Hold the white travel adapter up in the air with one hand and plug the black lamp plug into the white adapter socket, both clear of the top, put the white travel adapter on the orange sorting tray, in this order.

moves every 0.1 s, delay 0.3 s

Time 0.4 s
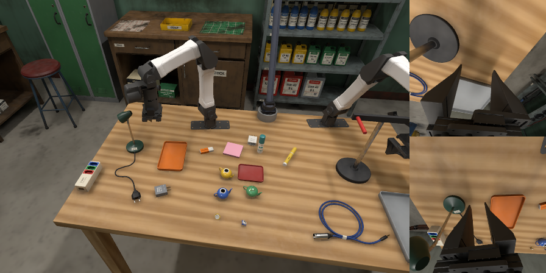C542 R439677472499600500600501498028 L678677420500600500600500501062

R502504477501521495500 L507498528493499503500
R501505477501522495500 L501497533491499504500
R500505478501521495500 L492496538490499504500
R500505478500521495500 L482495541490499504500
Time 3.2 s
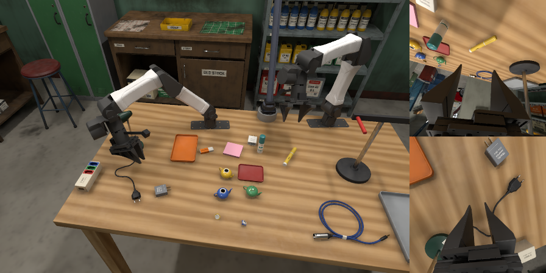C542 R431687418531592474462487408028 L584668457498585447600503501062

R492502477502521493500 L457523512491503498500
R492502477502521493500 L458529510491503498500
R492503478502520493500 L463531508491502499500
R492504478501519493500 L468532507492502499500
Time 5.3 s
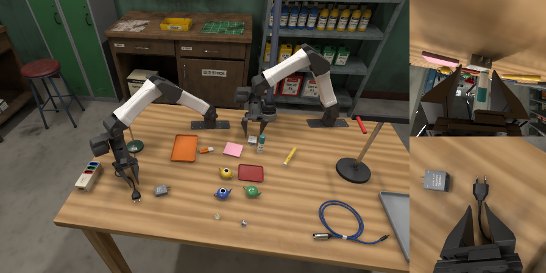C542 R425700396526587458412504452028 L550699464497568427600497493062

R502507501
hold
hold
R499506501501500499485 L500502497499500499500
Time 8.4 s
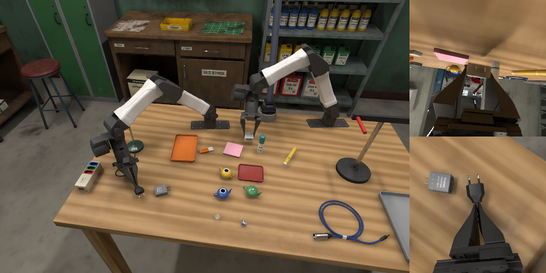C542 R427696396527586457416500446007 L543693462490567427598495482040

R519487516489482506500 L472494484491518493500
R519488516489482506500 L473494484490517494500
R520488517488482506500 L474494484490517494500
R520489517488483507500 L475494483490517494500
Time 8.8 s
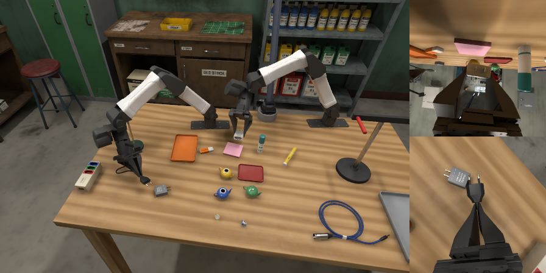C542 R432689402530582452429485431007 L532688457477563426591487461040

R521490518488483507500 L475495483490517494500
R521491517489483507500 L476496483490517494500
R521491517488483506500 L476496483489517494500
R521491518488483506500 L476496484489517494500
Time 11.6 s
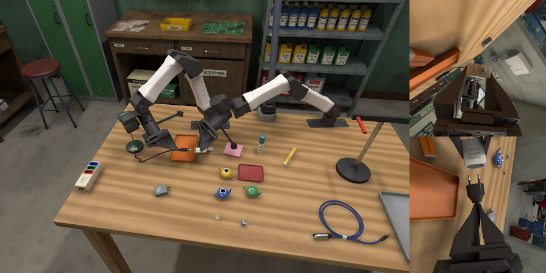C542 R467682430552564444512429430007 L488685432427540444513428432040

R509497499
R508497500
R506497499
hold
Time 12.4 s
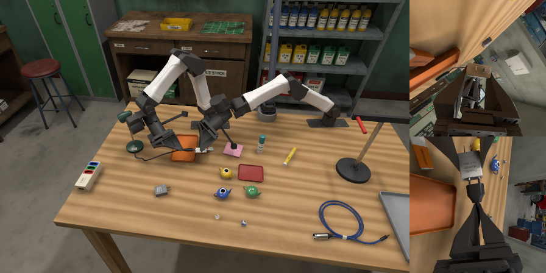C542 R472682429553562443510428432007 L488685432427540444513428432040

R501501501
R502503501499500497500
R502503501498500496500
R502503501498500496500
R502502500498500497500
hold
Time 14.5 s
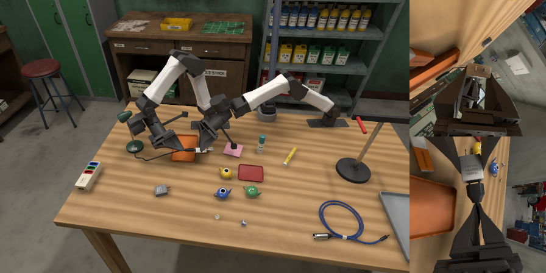C542 R473682429556559442510426434007 L488685432427540444513428432040

R510496502
hold
hold
R515494504503499493500 L490487505500503506500
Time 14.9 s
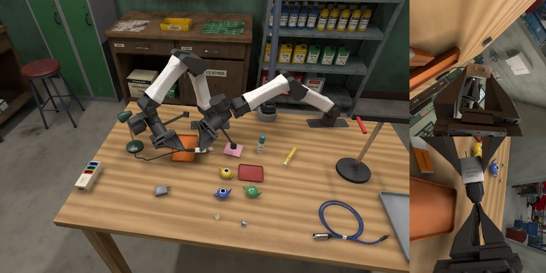C542 R474682429555559441510425434007 L488685432427540445513428432040

R522493506505498490500 L483478510500506509500
R531490510507498486500 L476467514499509514500
R540488514510497482500 L467454521499512520500
R548485518513496478500 L459441528498516525500
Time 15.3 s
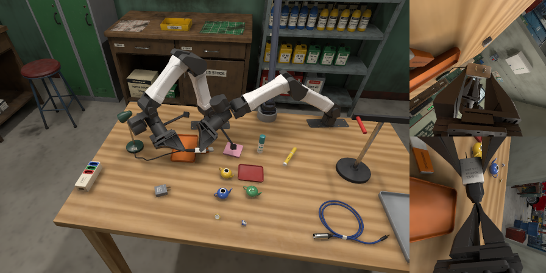C542 R474682429555559441510425434007 L487685433426539445513428432040

R554484521516495474500 L453431535498519528500
R557482523517495471500 L450422541497522531500
R562481526520495468500 L446412546496524535500
R566479528521495467500 L443405550496526537500
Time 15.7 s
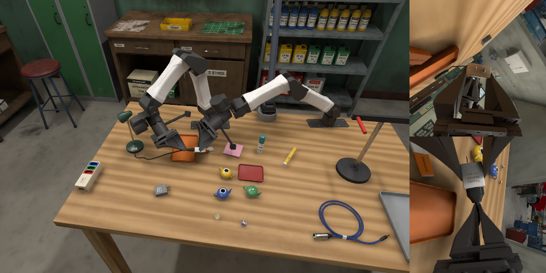C542 R476681429556559441510425434007 L486683433425537446514428432040

R565478529522495466500 L442401553496527538500
R565478528 L442401554
R565478529522494466500 L442402554495527538500
R564478529
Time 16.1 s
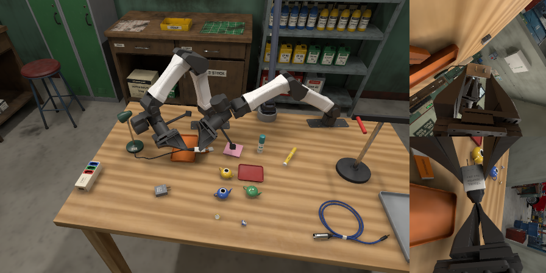C542 R477681430557558441509425434007 L486683433424536446515428432040

R562479528521494467500 L442402553496527538500
R555483525519495471500 L449418544497523532500
R547487521516495476500 L457435536498519526500
R542490519514496479500 L462445530498516522500
R537492516512496482500 L467454525498514519500
R532493513510497484500 L473462520499511515500
R527495511508497487500 L479471515499509512500
R521497508506498490500 L485479511500506508500
R515498505504498493500 L491488507500504504500
R509499503502499496500 L498496502500502501500
R503500500500500499500 L504504498500499497500
R496501497498501502500 L511513496501497493500
R491501495497501505500 L518520493501496490500
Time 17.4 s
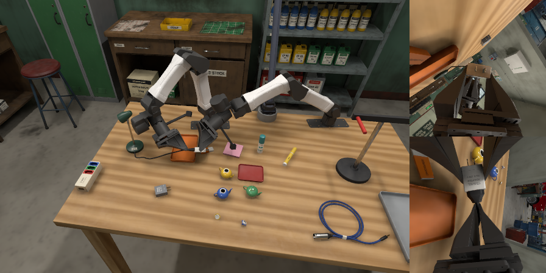C542 R477682430555559441510425434007 L487684432426538445514428432040

R490501494 L519521493501495490500
R491501494
R491500494496501505500
L518520492
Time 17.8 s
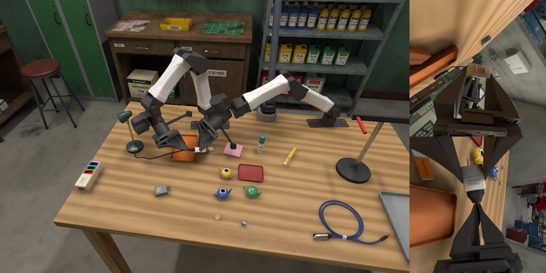C542 R476682430555560441511426434007 L488684431427539444514428432040

hold
R491499494 L516518493500496491500
R497498496498500502500 L509511497500498494500
R503497499499500499500 L503504500500500498520
R503497499499500499500 L502503499500500499500
R502498499499500499500
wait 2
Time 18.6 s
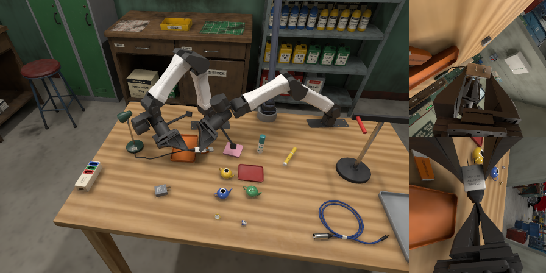C542 R477682430555560442510426434007 L488684432426539444514428432046

L504500501
L507499503
L512496504
L516489508
R501498500500498500500 L520478511
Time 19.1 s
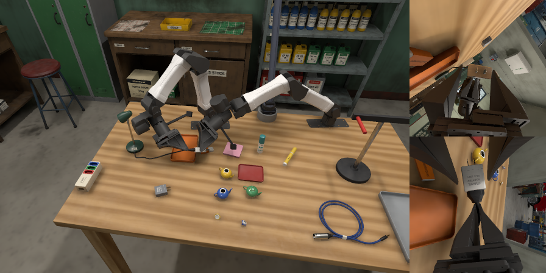C542 R477682430555560442510426434007 L488685432426539445513428432060

R500498502501497501500 L524469511
R498497504503494503500 L527462509
R497497506505491505500 L531458506
R495497508507488508500 L532457506
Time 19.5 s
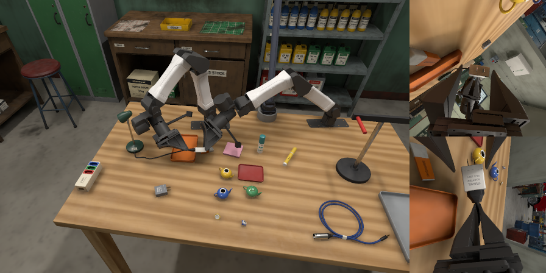C542 R477682430556560442511426434007 L494684434428541444512428432060

R494497510509486509500 L532458505
R494497511509485509500 L531463503
R493498511509485509500 L528468501
R493498511509486509500 L522477500
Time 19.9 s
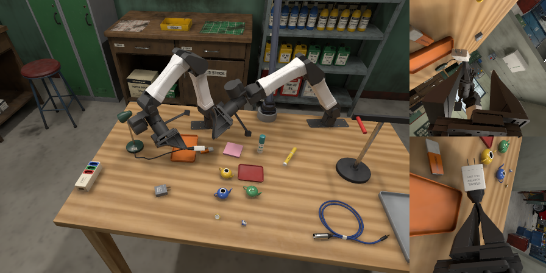C542 R475682432556567452524432431007 L505669436427539444513428432060

R493498512510486509500 L516484500
R494499512510485509500 L509491500
R494500512510485509500 L505495500
R495501512509485509500
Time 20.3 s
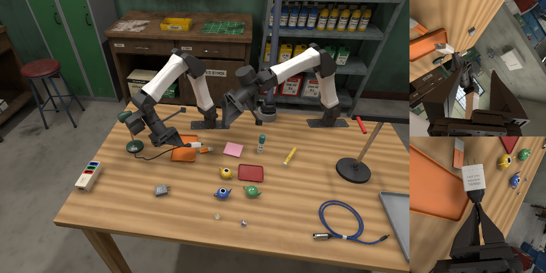C542 R472682437554579472545444430007 L514657438427539444513428432060

R495501512509485509500
R496502512510485509500
R496504512510485509500
R498505511511485508500
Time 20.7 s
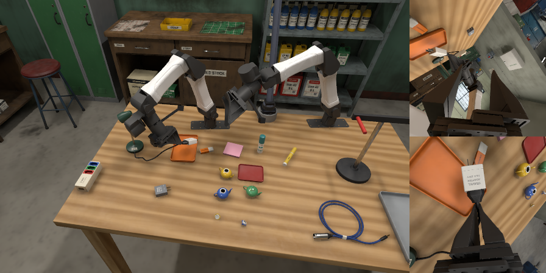C542 R470682441547588492565460435007 L516655438427539444513428432060

R500506510511485507500
R503508509512485506500
R505510508512487505500
R505512507512489503500
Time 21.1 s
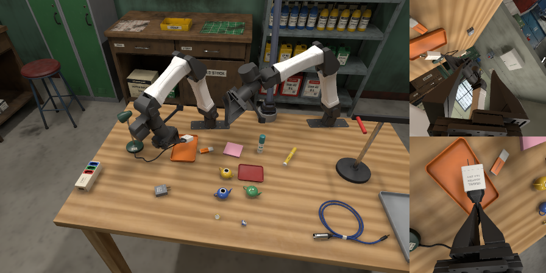C542 R468684446535593512580477445007 L516655438427540444513428432060

R505513505511492501500
R504512503508496499500
R503510502505498499500
hold
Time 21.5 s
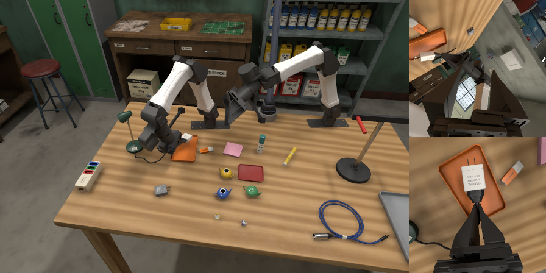C542 R468687448524592530590490458007 L516655438427540444513428432060

hold
hold
R502501501504501499500
R502503501506501499500
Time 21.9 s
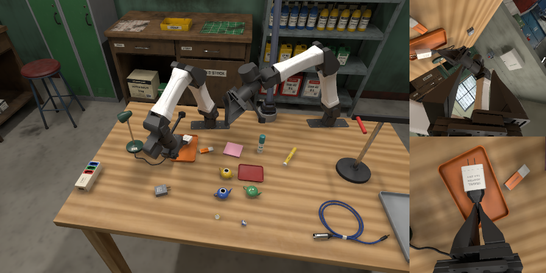C542 R469691449523590537592493461007 L516655438427540444513428432060

R501506500508501500500
R501508501508501500500
R501511501
R502512501
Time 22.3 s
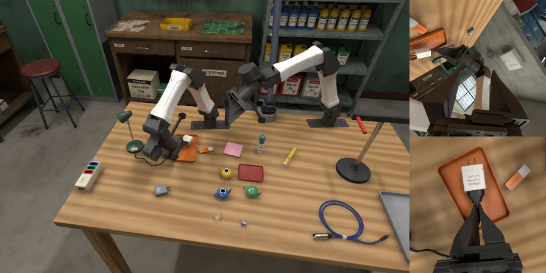C542 R469692449524588541591494460007 L516655438427540444513428432060

R502510501
R501507502
hold
hold
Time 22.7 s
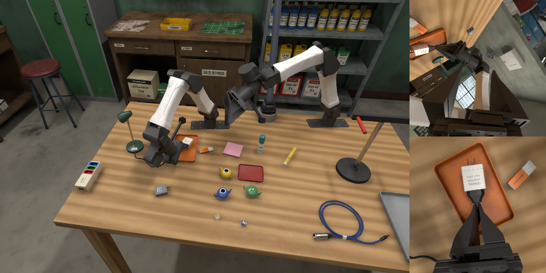C542 R469696448524586544591496459007 L516655438427540444513428432060

R502503501501500500516
hold
hold
hold
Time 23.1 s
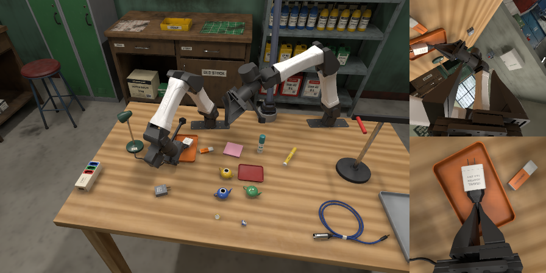C542 R469697448524586545591496459008 L516655438427540444513428432060

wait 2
R500499500500500500500
R500494500498500501500
R500485499496500503500
R499476499492500505500
R499469499489500506500
R500466499487500508500
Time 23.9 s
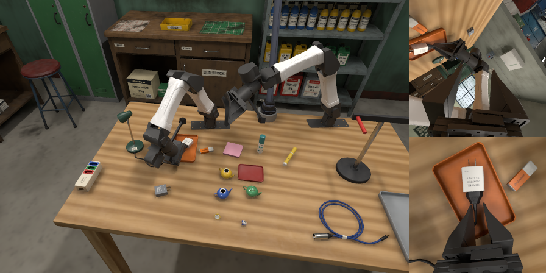C542 R469697449524586545591496458023 L516655438427540444513428432060

R499465500486500508500
R500467501487500508500
R501474501490500506500
R500482501493500504500
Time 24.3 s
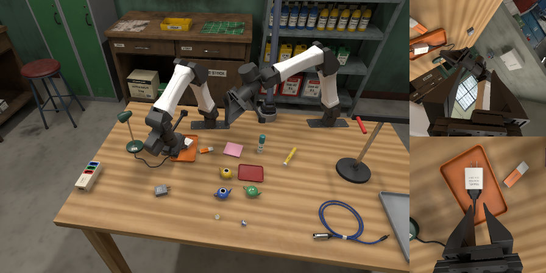C542 R469687448517593533591498459023 L516655438427540444513428432060

R501490501
hold
hold
R500497500499500500500
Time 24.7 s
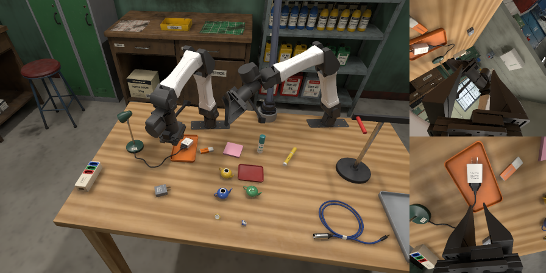C542 R469678447509598519591500459023 L516655438427540444513428432060

hold
hold
hold
hold
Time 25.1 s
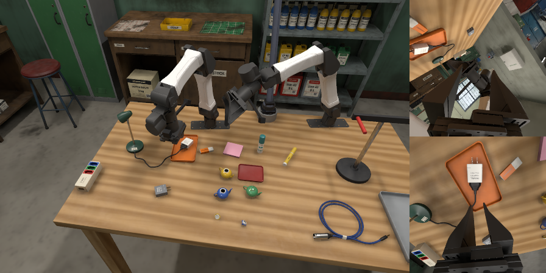C542 R469677448508598518591500459023 L516655438427540444513428432060

hold
hold
hold
hold
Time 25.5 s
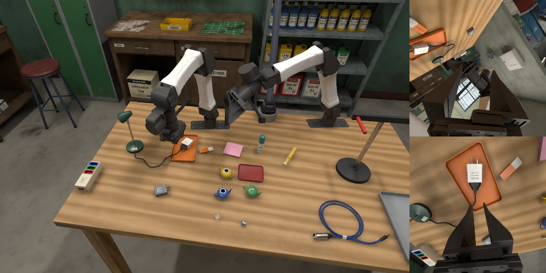C542 R469677448508598518591500459023 L516655438427540444513428432060

done
